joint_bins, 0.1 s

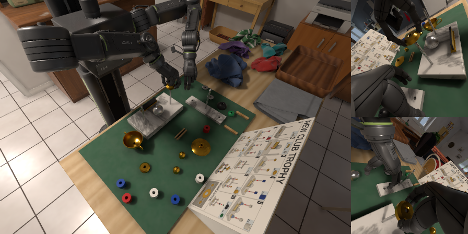R joints 120 13 -107 120 72 -60 87, 404 85 173, -1 0 -100, 87 50 -1, 34, tips 13 15 105, 20 62 106, 5 61 106, -8 36 47, -18 35 42. L joints 118 76 -123 136 80 -46 18, 405 200 112, 0 0 -100, -71 70 0, 64, tips 13 -1 104, 20 -78 105, 5 -78 106, -8 -34 55, -18 -33 50. Torso joints 643. Base. Camera 777 -321 657, -39 47 -79, 74 67 3

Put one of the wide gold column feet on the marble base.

124 130 127 129 124 132 130 60 128 128 128 128 128 128 128 128 128 128 128 128 128 128 128 128 128 128 128 128 128 128 204 128 128 128 128 128 128 128 128 128 128 128 128 128 128 128 128 128 128 128
